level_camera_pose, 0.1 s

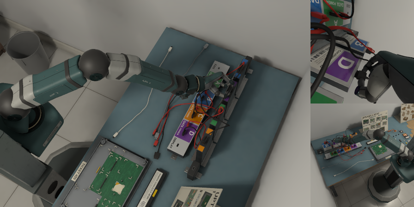R 215 1266 674, 80 42 -42, 49 -6 87, 8, tips 15 31 106, 18 62 108, 6 45 63. Base. Camera 1431, -7 89 45, 100 7 0
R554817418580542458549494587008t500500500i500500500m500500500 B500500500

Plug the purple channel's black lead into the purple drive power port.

R554819418580543458549494587000t507523486i504478487
